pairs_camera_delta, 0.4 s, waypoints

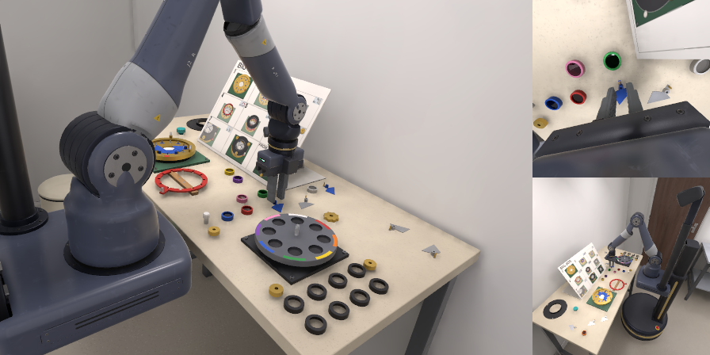R 24 44 946, -10 90 43, 76 -21 61, 21. Base. Camera 468, 9 -90 -43

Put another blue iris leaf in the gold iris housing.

position x=-1 y=+9 z=+5 | base forward=+0 left=+0 turn_left=+0.0
